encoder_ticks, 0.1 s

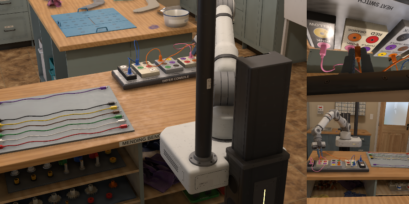R joints 24 59 60 39 41 -71, 822 -241 103, 54 21 -82, -36 93 1, 11. Torso joints 544. Base. Camera -1238 728 937, 85 -30 -44, -35 -94 -2
2323,2723,2733,2492,2518,1242,11,544,0,0,2048

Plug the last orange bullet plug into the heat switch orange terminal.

2328,2727,2725,2491,2523,1241,0,544,0,0,2048
